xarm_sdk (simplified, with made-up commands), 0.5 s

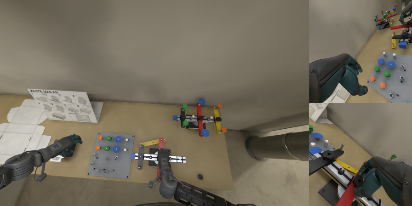R 182 -42 982, 0 -1 -100, 100 3 0, 38, tips 15 20 125, 24 73 126, 6 73 126, -10 40 66. L 271 450 1098, 1 1 -100, -80 60 0, 45, tips 15 -17 124, 21 -77 126, 4 -77 125, -12 -77 122. Base. Camera 219 -3 1796, 40 -2 -92, -5 -100 0
right.set_servo_cartesian([182.4, -42.5, 982.3, 179.8, 0.7, 91.4])
right.set_gripper_position(338)
right.move_thumb(14.8, 20.1, 124.6)
right.move_index(23.7, 73.3, 125.6)
right.move_middle(5.8, 73.3, 125.5)
right.move_ring(-9.8, 40.4, 66.1)
left.set_servo_cartesian([270.8, 450.1, 1098.4, 179.8, 0.8, -127.2])
left.set_gripper_position(397)
left.move_thumb(15.1, -17.1, 124.3)
left.move_index(21.0, -77.0, 125.5)
left.move_middle(4.1, -77.0, 125.1)
left.move_ring(-12.5, -77.3, 121.7)
base.move(0.0, 0.0, 0.0)

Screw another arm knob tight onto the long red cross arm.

right.set_servo_cartesian([182.5, -40.5, 983.0, 180.4, 0.4, 145.6])
right.set_gripper_position(337)
right.move_thumb(14.8, 19.4, 124.6)
right.move_index(23.7, 73.7, 125.6)
right.move_middle(5.8, 73.2, 125.5)
right.move_ring(-9.9, 40.4, 66.2)
left.set_servo_cartesian([271.0, 450.0, 1098.5, 179.8, 0.8, -127.2])
left.set_gripper_position(401)
left.move_thumb(15.1, -17.0, 124.3)
left.move_index(21.0, -76.8, 125.7)
left.move_middle(4.1, -77.2, 125.2)
left.move_ring(-12.5, -77.2, 121.7)
base.move(0.0, 0.2, 0.0)
